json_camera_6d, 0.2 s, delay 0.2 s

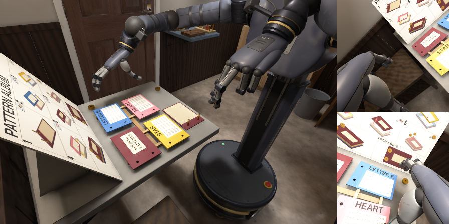R -182 -95 673, 10 88 46, -87 31 -39, 96, tips 15 -36 106, 21 129 107, 4 131 108, -13 131 105, -31 124 85. L 153 -41 415, -4 79 61, 86 -29 42, 96, tips 15 12 123, 23 -106 124, 6 -106 125, -10 -40 66, -21 -39 60. Base. Camera 451, 4 -79 -61
{"right": {"position": [-0.182, -0.095, 0.673], "rotation": [0.487, 0.353, -0.799, -0.867, 0.305, -0.394], "gripper": 0.096, "thumb": [0.015, -0.036, 0.106], "index": [0.021, 0.129, 0.107], "middle": [0.004, 0.131, 0.108], "ring": [-0.013, 0.131, 0.105], "little": [-0.031, 0.124, 0.085]}, "left": {"position": [0.153, -0.041, 0.415], "rotation": [-0.511, -0.544, 0.665, 0.858, -0.289, 0.424], "gripper": 0.096, "thumb": [0.015, 0.012, 0.123], "index": [0.023, -0.106, 0.124], "middle": [0.006, -0.106, 0.125], "ring": [-0.010, -0.040, 0.066], "little": [-0.021, -0.039, 0.060]}, "base": [0.000, 0.000, 0.000]}

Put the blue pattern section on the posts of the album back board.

{"right": {"position": [-0.174, -0.073, 0.629], "rotation": [0.580, 0.423, -0.696, -0.814, 0.329, -0.479], "gripper": 0.096, "thumb": [0.015, -0.037, 0.106], "index": [0.021, 0.129, 0.107], "middle": [0.004, 0.131, 0.107], "ring": [-0.013, 0.131, 0.104], "little": [-0.031, 0.125, 0.083]}, "left": {"position": [0.153, -0.041, 0.415], "rotation": [-0.511, -0.544, 0.665, 0.859, -0.289, 0.424], "gripper": 0.096, "thumb": [0.015, 0.012, 0.123], "index": [0.023, -0.106, 0.124], "middle": [0.006, -0.106, 0.125], "ring": [-0.010, -0.040, 0.066], "little": [-0.021, -0.039, 0.060]}, "base": [0.000, 0.000, -0.001]}
